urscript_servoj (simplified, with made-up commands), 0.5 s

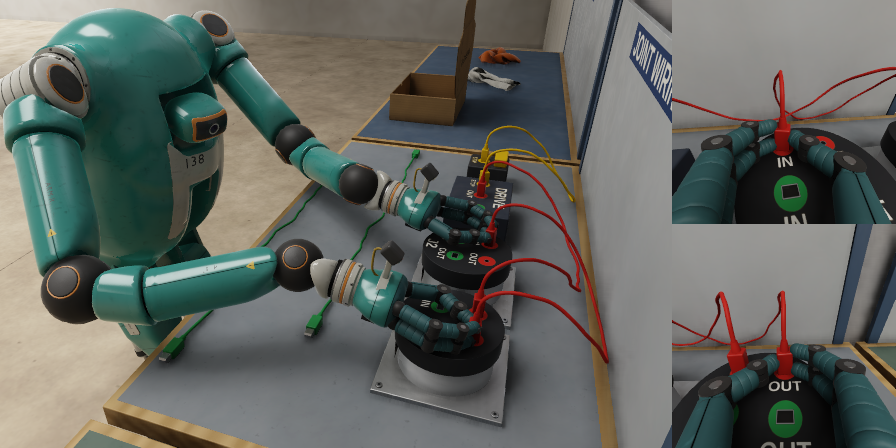R joints 40 43 -22 87 -4 -32 143, 711 -319 100, 98 0 -18, 0 -100 2, 10, tips 0 -13 143, 12 14 146, -12 14 146. L joints 60 -1 -34 62 -35 -43 152, 713 -77 101, 97 -15 -17, -16 -99 -4, 10, tips 0 12 144, 12 -15 146, -12 -15 146. Torso joints 475. Base. Camera 719 -854 539, -28 82 -49, 95 32 -1
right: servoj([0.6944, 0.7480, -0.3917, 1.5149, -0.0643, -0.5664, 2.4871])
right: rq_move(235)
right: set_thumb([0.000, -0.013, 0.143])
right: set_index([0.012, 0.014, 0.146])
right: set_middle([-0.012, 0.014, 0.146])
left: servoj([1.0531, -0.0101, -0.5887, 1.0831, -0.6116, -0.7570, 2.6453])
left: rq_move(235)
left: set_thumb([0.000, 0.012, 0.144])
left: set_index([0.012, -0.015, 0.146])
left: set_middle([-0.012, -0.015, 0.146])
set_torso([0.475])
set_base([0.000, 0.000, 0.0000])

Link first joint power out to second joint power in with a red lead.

right: servoj([0.6971, 0.7432, -0.4000, 1.4935, -0.0604, -0.5580, 2.4830])
right: rq_move(230)
right: set_thumb([0.000, -0.015, 0.143])
right: set_index([0.012, 0.016, 0.146])
right: set_middle([-0.012, 0.016, 0.146])
left: servoj([1.0472, -0.0126, -0.5898, 1.0679, -0.6169, -0.7468, 2.6553])
left: rq_move(230)
left: set_thumb([0.000, 0.014, 0.144])
left: set_index([0.012, -0.018, 0.146])
left: set_middle([-0.012, -0.017, 0.147])
set_torso([0.476])
set_base([0.000, 0.000, 0.0001])
